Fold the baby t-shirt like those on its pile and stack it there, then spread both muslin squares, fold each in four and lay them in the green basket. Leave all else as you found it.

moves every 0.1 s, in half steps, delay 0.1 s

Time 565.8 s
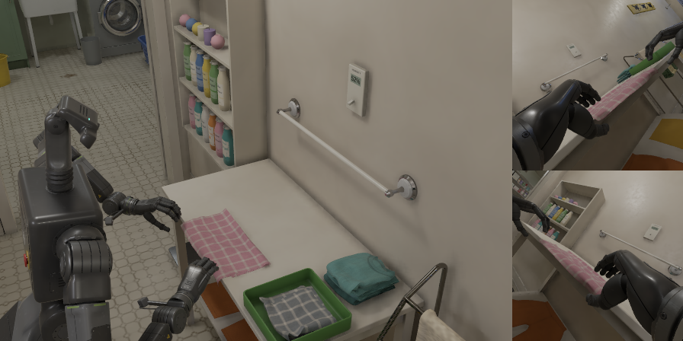C530 R455768556529562573523421557050t515514625i521579626m504580626r487580622l473582609e409756434 L421768626576561478441579517050t514486625i521421625m504420626r487420621l472418610e320704662

hold
hold
R504500501
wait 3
R514506501t500498500i500503500m500502500r500503500l500502500 L507500497502488498500
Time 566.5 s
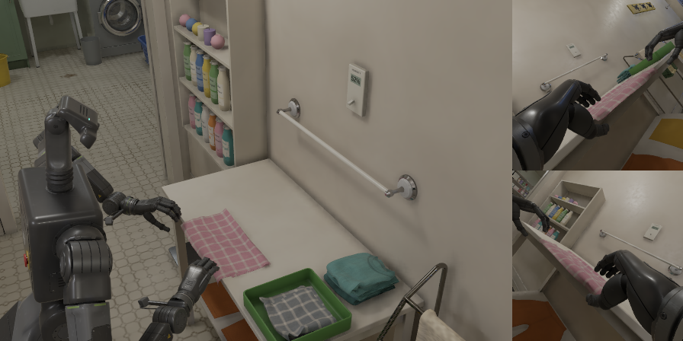C530 R455768556529562573523421557050t515514625i521579626m504580626r487580622l473582609e409756435 L421768626576561478441579517050t514486625i521421625m504420626r487420621l472418610e320704662

R526514501r500502500 L511502498504476499500
R532518503t500495500i500505500m500504500r500504500l500504500 L515506497504470499500
R530518502 L518508500504468499500
R528516504l500502500 L523508499504468501500
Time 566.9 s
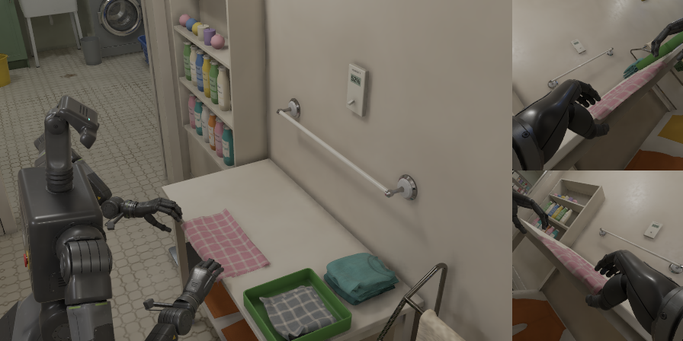C530 R460771557529562573523421557057t514511625i521583626m504583626r487583622l472586609e414757436 L423769626579561492440579509050t514486625i521421625m504420626r487420621l472418610e321708661

R525516505 L524506501504470501500
R520516504 L528504502
R516514503 L530504504502494500500
R510512502 L529502508
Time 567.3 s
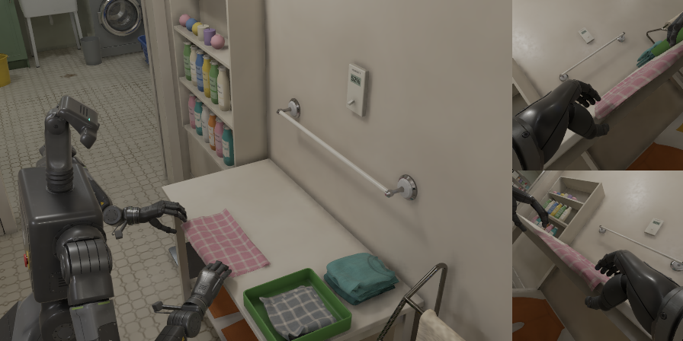C530 R464774558529562573523421557060t514509625i521584626m504584626r487584622l472587609e417757437 L428770627579561506439579500050t514486625i521421625m504420626r487420621l472418610e324714661

R504512501 L525500509
R500510498 L521496508
R500508498 L515496505
R504504501 L509496504
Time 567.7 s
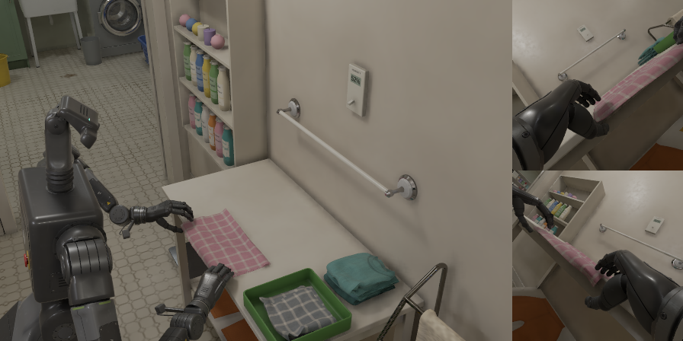C530 R465776558529562573523421557060t514509625i521584626m504584626r487584622l472587609e418757438 L433771629579561507438579500050t514486625i521421625m504420626r487420621l472418610e326716661

R505502503
R507500504
R509500504
R513500505m501500500
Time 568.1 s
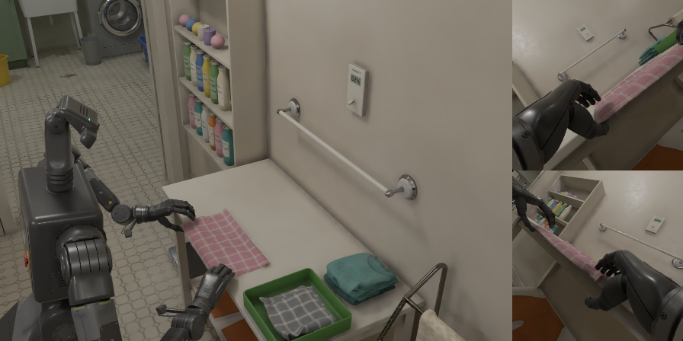C530 R466777559529562573523421557061t514509625i521585626m504585625r487584622l472587609e418758438 L434770630579561507439579500050t514486625i521421625m504420626r487420621l472418610e326717661

R513500505
R510500502
R506498501
R502494502
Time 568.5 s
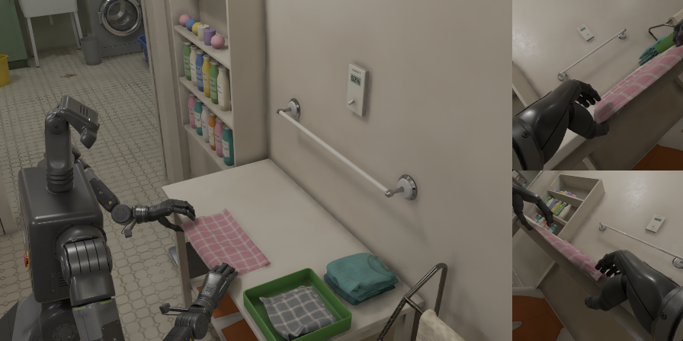C530 R468777560529562573523421557061t514509625i521585626m505585625r487584622l472587609e420758439 L434770630579561507438579500050t514486625i521421625m504420626r487420621l472418610e326717661

R499490504
R499486504
R499484506t501501500i500499500m499499500
R496486507t501504500r500495500l500495500
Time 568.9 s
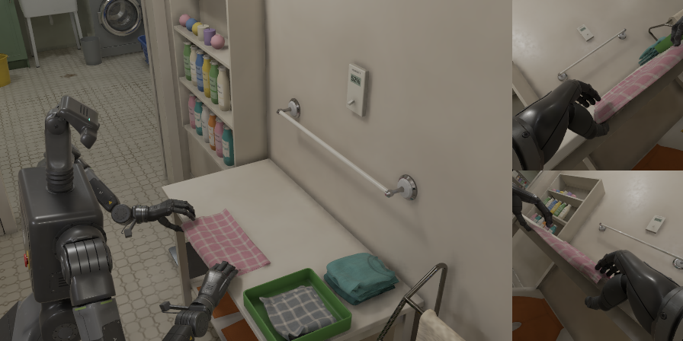C530 R468775560529562573523421557061t514509625i521585626m505585625r487584622l472587609e421758440 L434770630579561507438579500050t514486625i521421625m504420626r487420621l472418610e326717661

R494488507t500501500i500499500m500498500r500499500l500499500
R494490507t500502500i500499500r500496500l500496500
R494490509t500507500i500496500m500497500r500496500l500496500
R496492511t500501500i500500499m500499500r500501500l500501500
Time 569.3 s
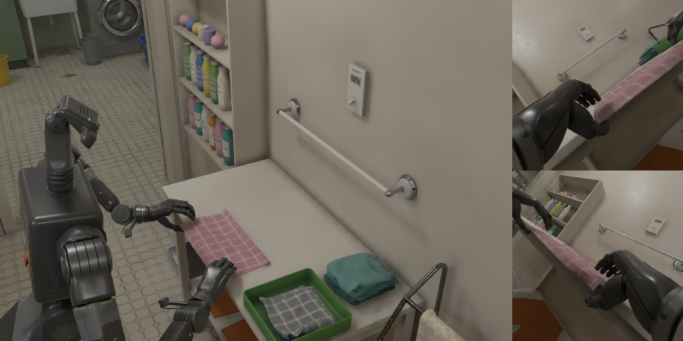C530 R467773562529562573523421557058t515511625i521584626m504583626r487582622l472584609e420759441 L434770630579561507438579500050t514486625i521421625m504420626r487420621l472418610e326717661

R496492511t500498500i500499500
R496494507i500501500
hold
hold
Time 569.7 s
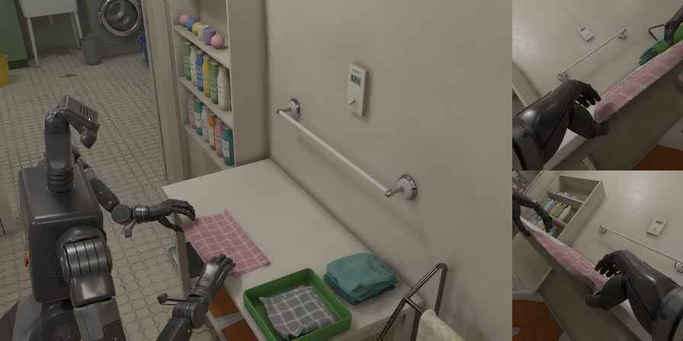C530 R466772564529562573523421557056t515512625i521582625m504582626r487582622l472585609e420760442 L434770630579561507438579500050t514486625i521421625m504420626r487420621l472418610e326717661

hold
R498496500t500503500i500499500m500499500r500496500l500495500 L502498498t501496500i500501500m500501500r500502500l500502500
R496494499t500508499i500496499m500498499r500494500l500494500 L502496498t501491499i500504500m500503499r500504500l500504500
R496492497t500505500i500495500m500496500r500496500l500497500 L500494498t500497500m500504500
R499490496t500507499i500496500m500497500r500496500l500497500 L496494499t500493499i500504500m500503500r500506500l500506500
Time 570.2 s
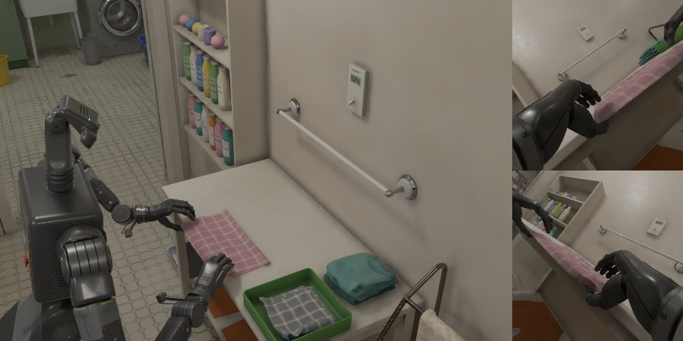C530 R466771564529562573523421557049t515516624i521580625m504580625r487578622l472580609e420760442 L434770629579561507438579500043t515480624i521423625m504422625r487423621l472421610e326717661

R499490496t500501500i500499500r500498500l500499500 L496494499t500499500r500502500l500501500
R499490496t500503500i500495500m500495500r500495500l500496500 L496494499t500497500i500505500m500505500r500505500l500504500
R499492494t500503500m500495500r500495500l500496500 L496494499t500498500i500505500m500505500r500504500l501504500
R499494494i500494500m500493500r500495500l500496500 L496494499t500497500i500505500m500505500r500505500
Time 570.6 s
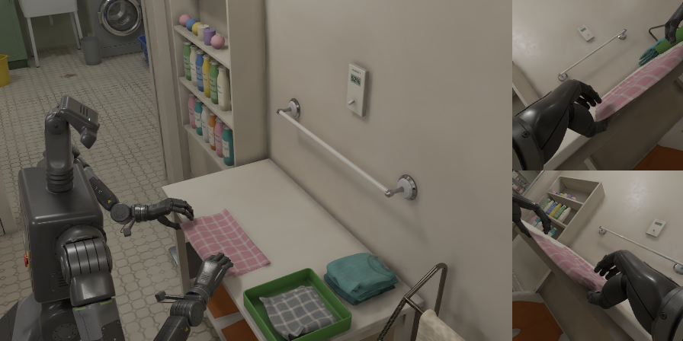C530 R465769563529562573523421557039t515520624i521574625m504575625r487573622l472576609e420759441 L433769630579561507438579500034t515477624i521429625m504428625r487429621l472426610e326715661

R499496494t500503500i500496500m500495500r500495500l500496500 L496496497t500497500i500505500m500505500r500504500l500504500
R499496494t500506500i500496500m500495500r500495500l500496500 L496496499t500497500i500505500m500505500r500505500l500504500
Rt500503500i500496500m500495500r500495500l501495500 L496498499t500497500i500505500m500505500r500505500l500505500
R499498496t500505500i500494500m500495500r500495500l501495500 L496500499t500496500i500505500m500505500r500505500l500505500
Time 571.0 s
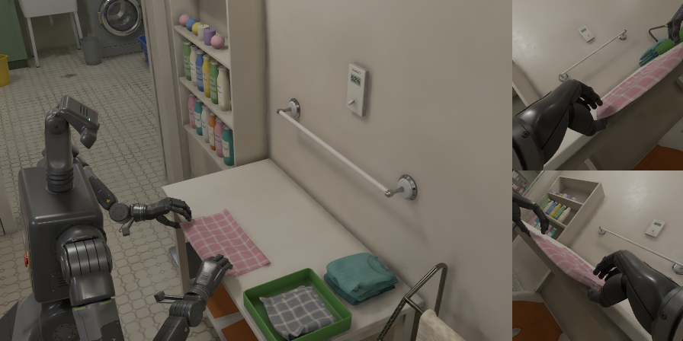C530 R465768562529562573523421557029t515525624i521569625m504569625r487567622l472571610e419759440 L432768629579561507439579500025t515474624i521434625m504433625r487434621l472431610e325715661

R497500495i500496500m500495500r500495500l500495500 L496502499t500496500i500505500m500505500r500504500l500506500
R497502493t500506500i500494500m500495500r500495500l500495500 L496502499t500496500i500505500m500505500r500505500l500506500
R499504496t500509500m500495500r500495500l500494500 L496502499t500496500i500505500m500505500r500504500l500505500
R499504496t500504500i500495500m500495500l500494500 L496502499t500496500i500503500r500503500
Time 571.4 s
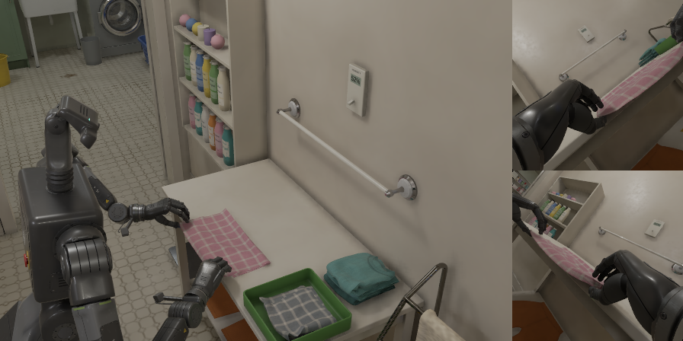C530 R464769561529562573523421557018t515530624i521563625m504562625r487561622l472565610e419758440 L431769629579561507438579500014t515469624i521440626m504440626r487440621l472438610e325714661

Rt500504500i500495500m500496500r500498500 Lt500496500
Rt500506498i500496499m500498499r500496500l500495500 Lt500498499i500502499m500501499r500502500l500502500
Rt501518494i499491497m500495498r500495500l500496500 Lt500493498i500505498m500503499r500507500l500507500
Rt503527488i499487494m500492496l500496500 Lt499499500i500502500m500502500r500502500l500503500
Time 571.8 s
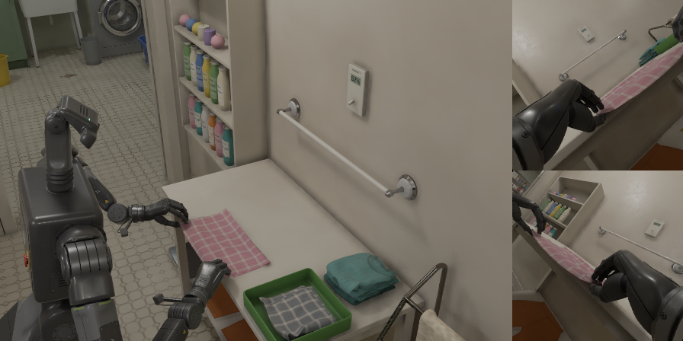C530 R464769561529562573523421557001t516540622i521555624m504557625r487555622l472557610e418758439 L431769629579561507438579500005t516464623i521445625m504443625r487444622l472443610e325714661

R500498498t503524489i499488495m500492497 L500498500t499498501i500502501m500504501r500505500l501507499
Rr500499500 Li500502501m500504500r500505500l501506499
R500500498i500489495r500499500 Lt500497501i500505500m500505500
Rt503518491i500487495m501493497r500498500l500499500 Lt500495500i500506499m500505500r500505500
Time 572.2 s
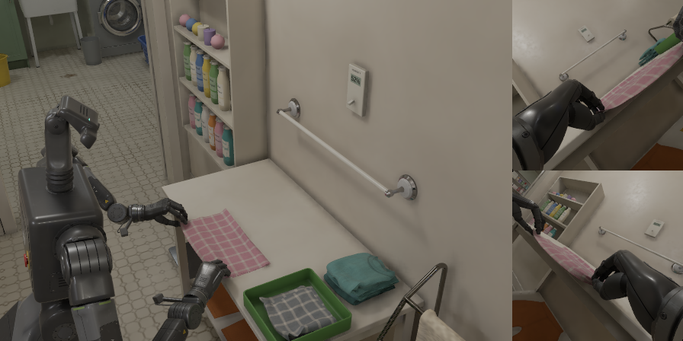C530 R464769561529562573523421557000t516547620i520555624m504555624r487553622l472555610e418758439 L431769629579561507439579500001t515463624i521447626m504447625r487450622l473450609e324714661

Rl500498500 Lt500494500i500506499m500505500
Rt503518491m501492497 Lt500492499m500504499
Rr500499500 Lt501482494i498510497m500506497
Lt503470488i498515494m501510495
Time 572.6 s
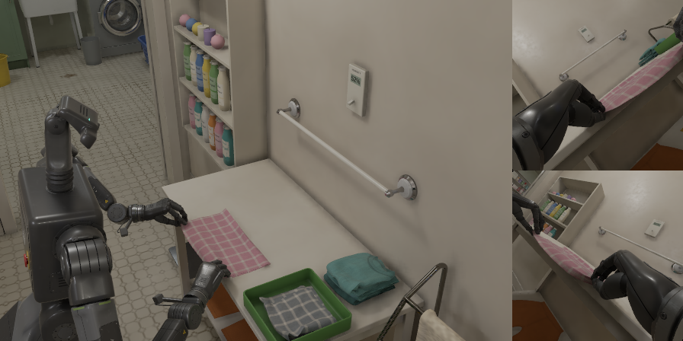C530 R464769561529562573523421557000t516548620i522554624m504555625r487552622l472553610e418758439 L431769629579561507439579500000t515463626i522450626m504448627r487453622l473451609e324714661

Rt502519490i498486494 Lt504463482i497520491m501512493
Rm500492496l500499500 Lt504463482
Li494515493
Rr500499500 Li496516492
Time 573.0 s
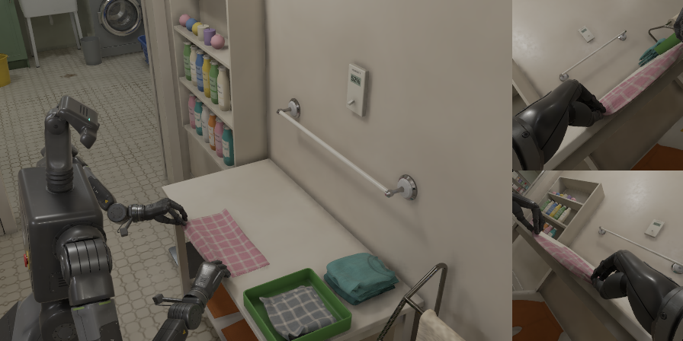C530 R464769561529562573523421557000t516549620i522555625m504555625r487551622l472553610e418758439 L431769629579561507439579500000t511459625i522453625m501449626r487454622l473451609e324714661

Lm504512495
Rm501492497
hold
Lm500514493
